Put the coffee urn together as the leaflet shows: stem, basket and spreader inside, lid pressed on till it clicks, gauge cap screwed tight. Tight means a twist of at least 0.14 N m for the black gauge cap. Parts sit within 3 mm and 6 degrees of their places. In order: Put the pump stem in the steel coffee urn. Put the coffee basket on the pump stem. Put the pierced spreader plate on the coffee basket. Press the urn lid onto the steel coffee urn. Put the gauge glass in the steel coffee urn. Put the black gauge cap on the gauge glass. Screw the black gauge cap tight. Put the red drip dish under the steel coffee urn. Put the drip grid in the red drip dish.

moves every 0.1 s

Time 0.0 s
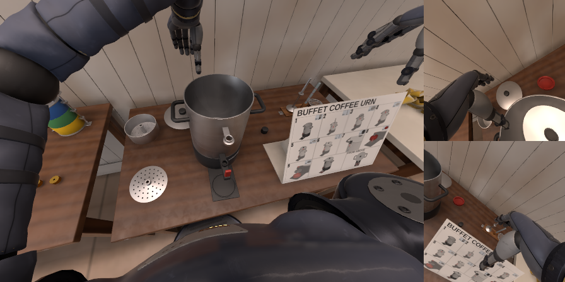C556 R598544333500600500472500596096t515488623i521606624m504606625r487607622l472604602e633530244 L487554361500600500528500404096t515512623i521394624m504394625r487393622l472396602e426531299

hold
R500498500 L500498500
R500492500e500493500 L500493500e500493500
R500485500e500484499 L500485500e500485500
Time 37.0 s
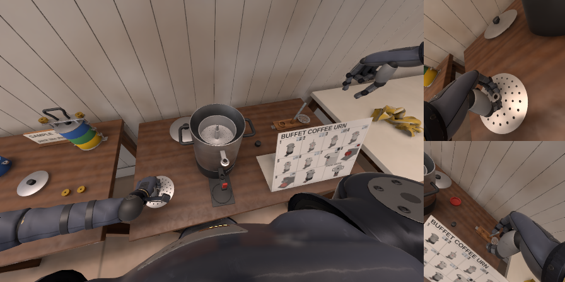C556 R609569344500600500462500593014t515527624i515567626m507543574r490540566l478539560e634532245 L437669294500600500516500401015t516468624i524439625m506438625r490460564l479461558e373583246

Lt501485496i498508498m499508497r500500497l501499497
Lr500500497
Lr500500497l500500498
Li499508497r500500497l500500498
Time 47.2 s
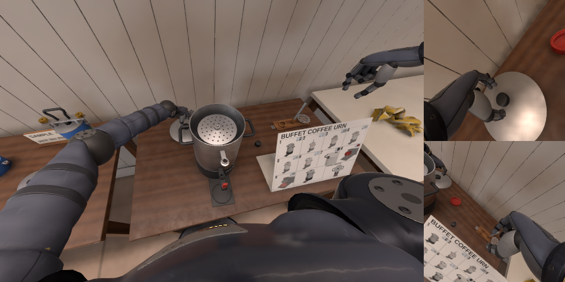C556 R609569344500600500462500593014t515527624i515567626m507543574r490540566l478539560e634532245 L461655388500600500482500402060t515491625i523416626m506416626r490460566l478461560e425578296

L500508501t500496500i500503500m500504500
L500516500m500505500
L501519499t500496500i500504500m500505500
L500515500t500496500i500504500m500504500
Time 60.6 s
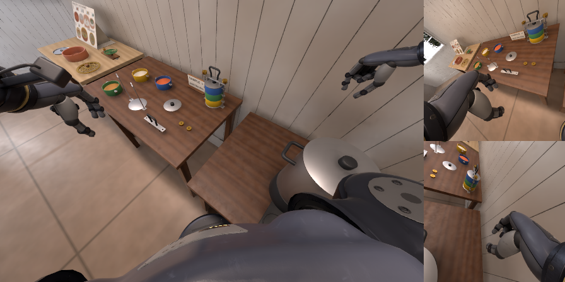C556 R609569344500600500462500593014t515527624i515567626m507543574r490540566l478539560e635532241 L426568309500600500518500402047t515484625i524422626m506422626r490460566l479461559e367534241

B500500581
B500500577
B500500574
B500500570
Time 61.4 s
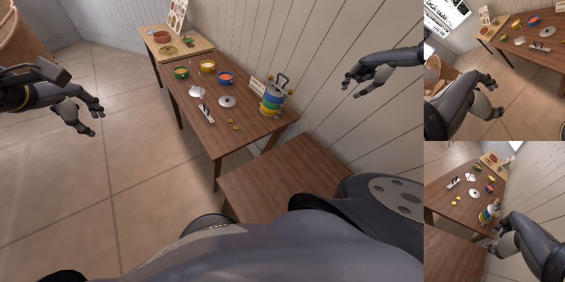C556 R609569344500600500462500593014t515527624i515567626m507543574r490540566l478539560e634532243 L426568309500600500518500402047t515484625i524422626m506422626r490460566l479461559e367534240

R501500499 B500500540
B500500534
L501500500 B500500527
B500500520
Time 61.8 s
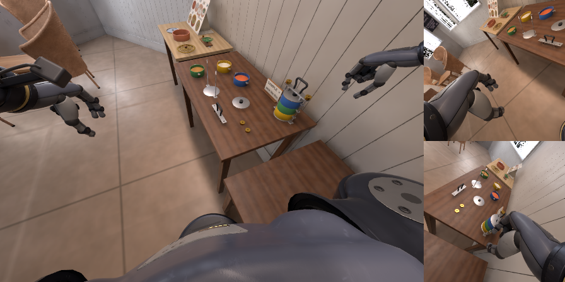C556 R609569344500600500462500593014t515527624i515567626m507543574r490540566l478539560e634532244 L426568309500600500518500402047t515484625i524422626m506422626r490460566l479461559e366534238

L501500501 B500500512
R501500499
B496500500
B489500499
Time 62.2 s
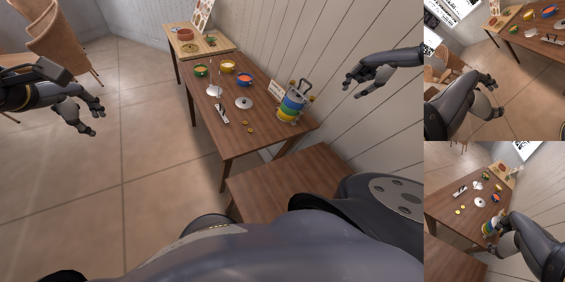C556 R609569343500600500462500593014t515527624i515567626m507543574r490540566l478539560e634532245 L427568309500600500518500402047t515484625i524422626m506422626r490460566l479461559e366533237

R501499498 B481500499
R501498496500501500500 B473500499
B466500500
B460500500
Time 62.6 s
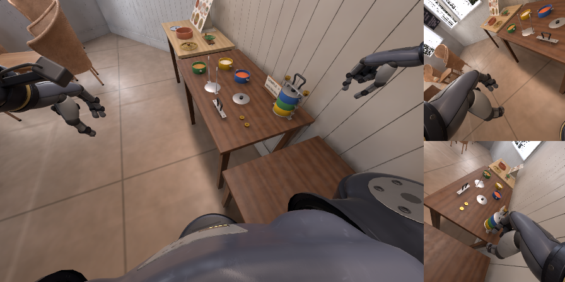C556 R609569344500600500463500593014t515527624i515567626m507543574r490540566l478539560e633532247 L427568309500600500518500402047t515484625i524422626m506422626r490460566l479461559e366533240

B454500500
B448500500
B442500500
B438500500
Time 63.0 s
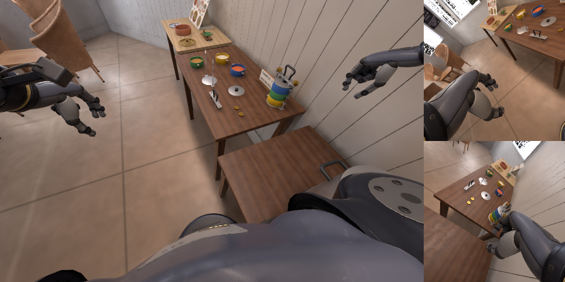C556 R609569343500600500463500593014t515527624i515567626m507543574r490540566l478539560e634532244 L427568309500600500518500402047t515484625i524422626m506422626r490460566l479461559e366533237

B434500500
B431500500
R500500500 B429500499
B427500499
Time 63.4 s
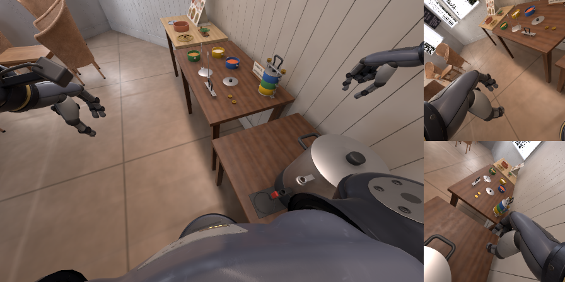C556 R609569344500600500463500593014t515527624i515567626m507543574r490540566l478539560e633532248 L427568310500600500518500402047t515484625i524422626m506422626r490460566l479461559e365533241

B426500500
B426500500
B428500500
B429500500
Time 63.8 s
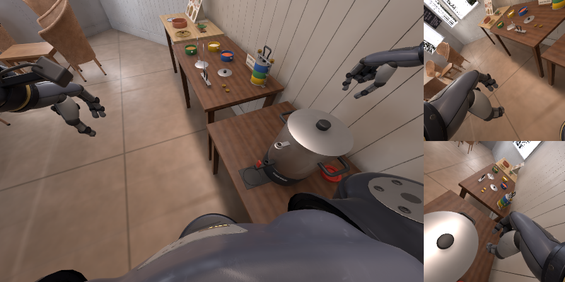C556 R609569344500600500463500593014t515527624i515567626m507543574r490540566l478539560e633532249 L427568310500600500518500402047t515484625i524422626m506422626r490460566l479461559e365534242

L500500501 B432500500
B435500500
B439500500
B444500500
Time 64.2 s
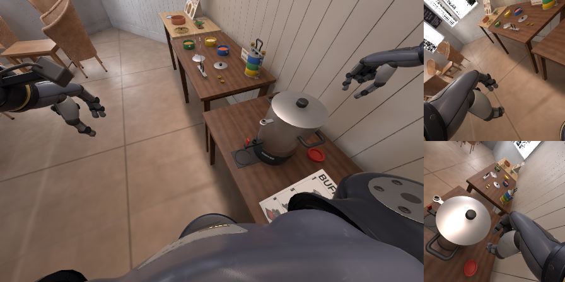C556 R609569344500600500463500593014t515527624i515567626m507543574r490540566l478539560e633532248 L427568310500600500518500402047t515484625i524422626m506422626r490460566l479461559e365533241

B449500499
B455500499
B461500500
B468500500
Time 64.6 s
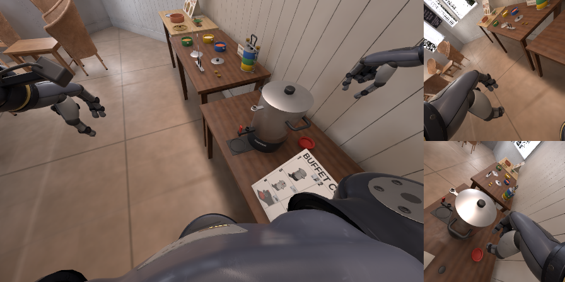C556 R609569344500600500463500593014t515527624i515567626m507543574r490540566l478539560e633532245 L427567310500600500518500402047t515484625i524422626m506422626r490460566l479461559e366533238

B475500500
B483500500
B491500500
B497500497
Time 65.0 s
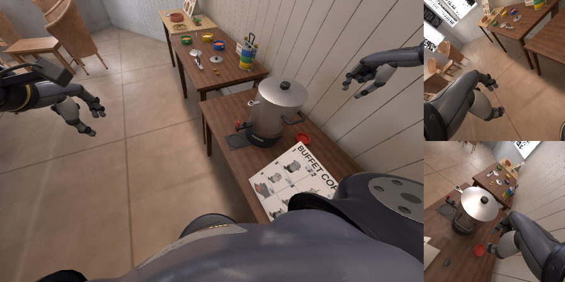C556 R609569344500600500463500593014t515527624i515567626m507543574r490540566l478539560e633532246 L427567310500600500518500402047t515484625i524422626m506422626r490460566l479461559e366533238

B500500486
B501500469
R502500499 L501500500500501500500 B500500452
L503499500 B500500440
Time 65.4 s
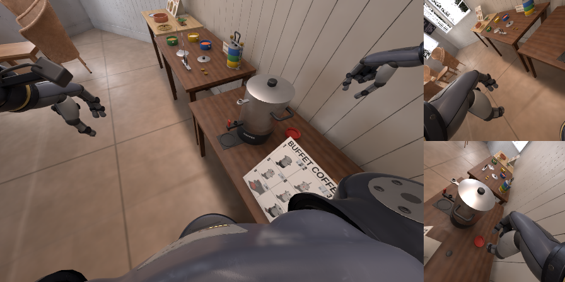C556 R609569343500600500463500593014t515527624i515567626m507543574r490540566l478539560e633532247 L427568310500600500517500402047t515484625i524422626m506422626r490460566l479461559e366534234

R503500498 B500500433
B500500431
B500500434
B500500442
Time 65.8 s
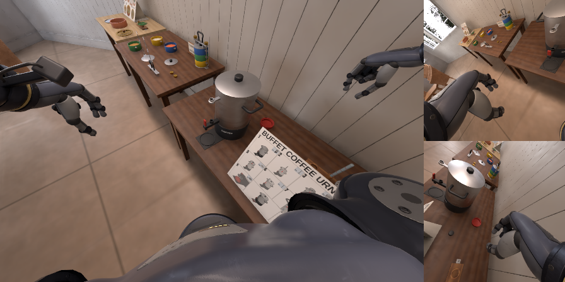C556 R610569343500600500463500593014t515527624i515567626m507543574r490540566l478539560e633532247 L427568310500600500517500401047t515484625i524422626m506422626r490460566l479461559e366533235

B500500454
B500500470
L499500499 B500500487
R497500501 L497500499
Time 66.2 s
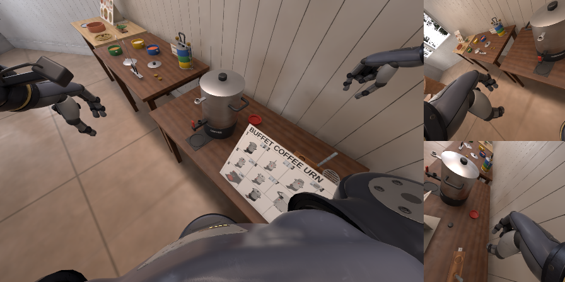C556 R609569343500600500463500593014t515527624i515567626m507543574r490540566l478539560e633532244 L427568310500600500517500402047t515484625i524422626m506422626r490460566l479461559e366533238

hold
hold
L501500500
R501500500
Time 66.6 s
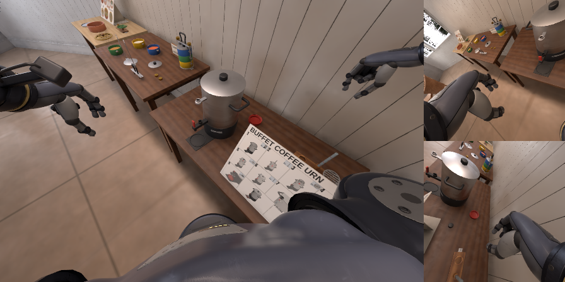C556 R609569344500600500463500593014t515527624i515567626m507543574r490540566l478539560e634532245 L427568310500600500517500402047t515484625i524422626m506422626r490460566l479461559e366534237

hold
hold
hold
R504497495500497500500t500497500i500503500
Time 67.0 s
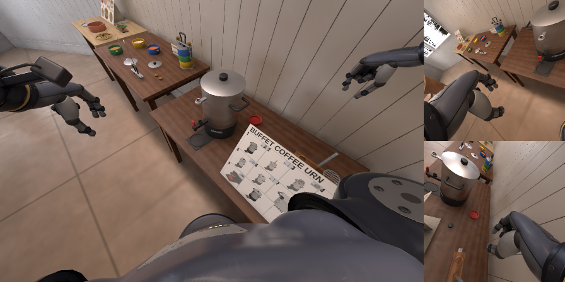C556 R609569344500600500463500593014t515527624i515567626m507543574r490540566l478539560e634532245 L427568310500600500517500401047t515484625i524422626m506422626r490460566l479461559e366534238

R510498490500494500500
R516514485500491500500t500497500
R520534482500489500500
R521545480500487500500
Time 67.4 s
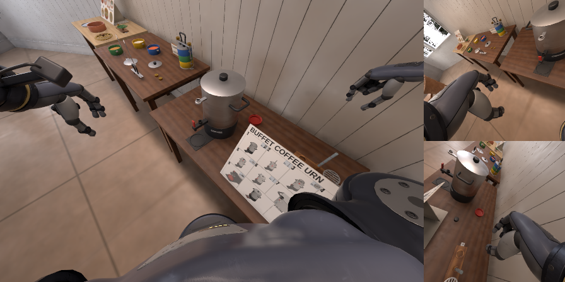C556 R616577337500600500450500587019t515523624i515570626m507544574r490540566l478539560e634534240 L427568310500600500517500401047t515484625i524422626m506422626r490460566l479461559e366534238

R521548480500486500500
R520548481500487500500
R520548482500487500500
R519549482500488500500
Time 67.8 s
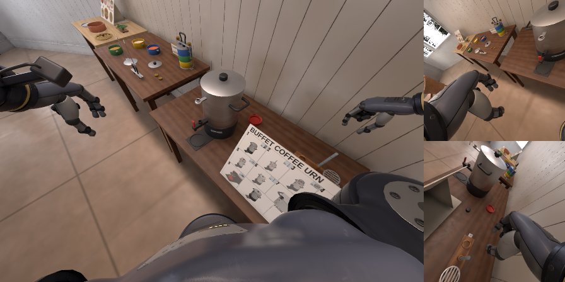C556 R625598329500600500434500575019t515523624i515570626m507544574r490540566l478539560e634540235 L427568310500600500517500401047t515484625i524422626m506422626r490460566l479461559e366534238

R518549482500488500500
R516548485500490499500
R513546488500492499500
R508538492
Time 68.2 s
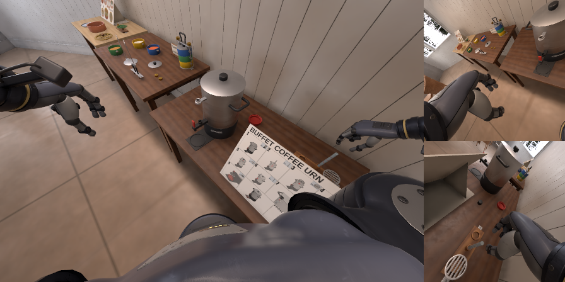C556 R631618323500600500425500566019t515523624i515570626m507544574r490540566l478539560e634546236 L427568310500600500517500401047t515484625i524422626m506422626r490460566l479461559e366534237

R504527495500498500500
R501514498
R501505499500499499500
hold
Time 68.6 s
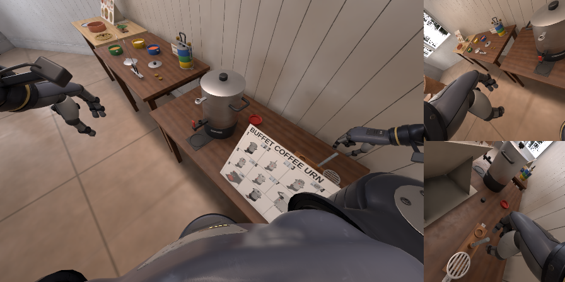C556 R632624322500600500424500565019t515523624i515570626m507544574r490540566l478539560e635548238 L427568310500600500517500401047t515484625i524422626m506422626r490460566l479461559e366534237

R500499500
R500500500t500505500i500495500
R500507500t500505499i500495499
R501513500t500503500i500496500
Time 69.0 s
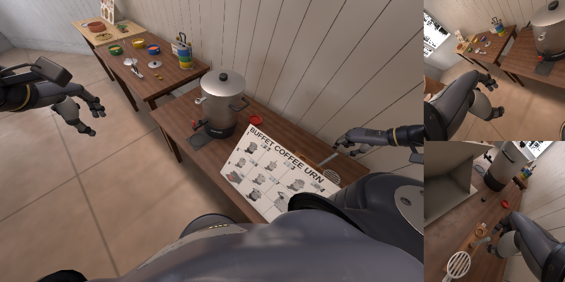C556 R632626322500600500424500565012t515527624i515566625m507544574r490540566l478539560e635548238 L427568310500600500517500401047t515484625i524422626m506422626r490460566l479461559e366534238

R501515500t500503499i500496499
R500514500t501506499i501493498m500500497r500500498l501500498
R499508500t500499500i500499500m499500500r499500500l501500500
R500502500t500502500i500497500m500500499r500500499l500500499
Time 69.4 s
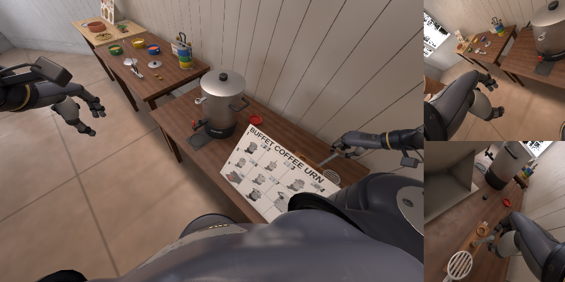C556 R632630322500600500424500565008t515530624i516562625m506543573r490540565l479539559e635549240 L427568310500600500517500401047t515484625i524422626m506422626r490460566l479461559e366534237

Rt499498501i499504501m500500502r500500501l500500501
R500500500t500502501i500498501
Rt500503501i500497501
Rt500505500i500495500
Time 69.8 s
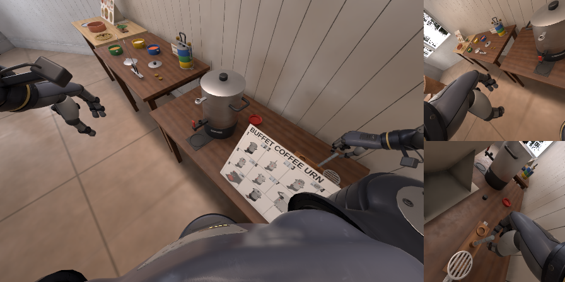C556 R632630322500600500424500565005t515532625i516560626m506543574r490540566l479539559e635549240 L427568310500600500517500401047t515484625i524422626m506422626r490460566l479461559e366534238

Rt500506500i501493500
Rt500505500i501494500
Rt500502499i501497499
Rt500506498i501494497m500500498r500500499l500500499
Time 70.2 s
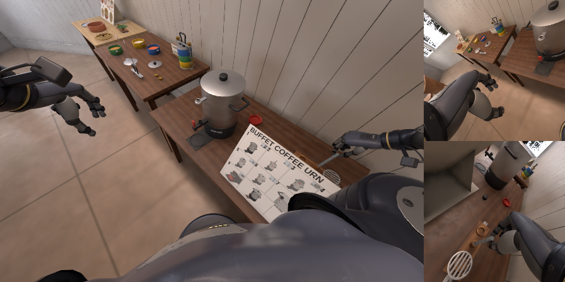C556 R632630322500600500424500565002t515534625i516557626m506544574r490540566l479539559e635549240 L427568310500600500517500401047t515484625i524422626m506422626r490460566l479461559e366534238

Rt501510496i501491496m500500497r500500497l501500497
Rt501509497m500500497
Rt501509497m500500497r500500497l501501497
Rm500500497r500500497l501500498
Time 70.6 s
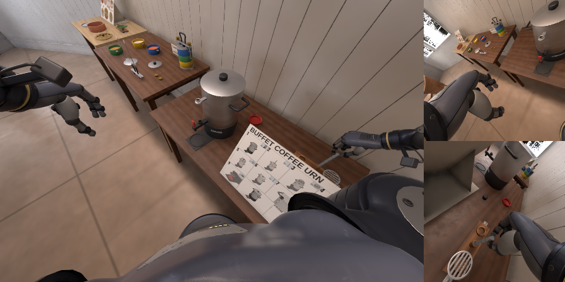C556 R632630322500600500424500565001t515535624i516557625m506544571r490540563l479540556e635549240 L427568310500600500517500401047t515484625i524422626m506422626r490460566l479461559e366534238

Rm500500497l500500498
Rm500500497r500500497l500500498
R500499500
R500496500m500500497r500501497l500501498
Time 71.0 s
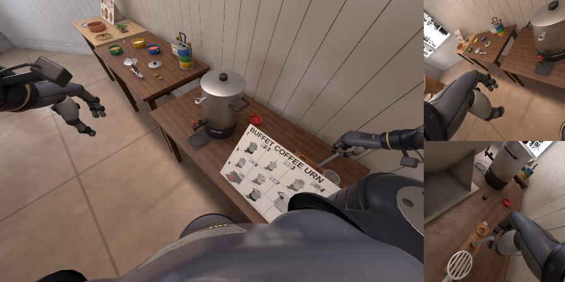C556 R632630322500600500424500565001t515535624i516557625m507544567r490540559l479540554e635549240 L427568310500600500517500401047t515484625i524422626m506422626r490460566l479461559e366534238

R500492500
R499486500m500500497l500501498
R498481500r500501499
R495474501
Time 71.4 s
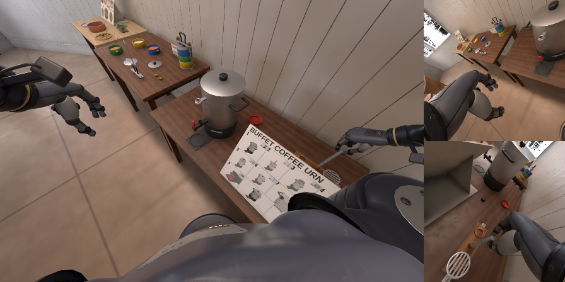C556 R632625322500600500424500565001t515535624i516557625m507544564r490541557l478541552e635548238 L427568310500600500517500401047t515484625i524422626m506422626r490460566l479461559e366534238

R491468503m500501498r499501499l500501499
R484465506
R477464508
R470464511r500501499
